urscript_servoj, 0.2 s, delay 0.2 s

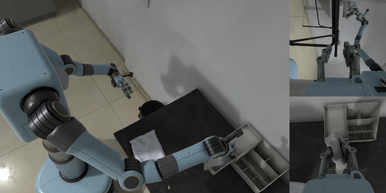R joints 34 41 69 -135 65 -14, 639 -563 166, 65 -1 -76, -1 -100 0, 5. L joints 28 1 34 90 -90 150, 465 21 1, 0 -100 -2, 1 -2 100, 36. Torso joints 427. Camera 59 -737 1185, 33 48 -81, 84 -54 2
servoj([0.5904, 0.7222, 1.2071, -2.3495, 1.1428, -0.2497]) # right
rq_move(244) # right
servoj([0.4921, 0.0147, 0.5945, 1.5628, -1.5767, 2.6212]) # left
rq_move(166) # left
set_torso([0.427])

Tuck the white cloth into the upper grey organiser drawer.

servoj([0.6226, 0.7479, 1.2365, -2.3024, 1.0847, -0.2489]) # right
rq_move(239) # right
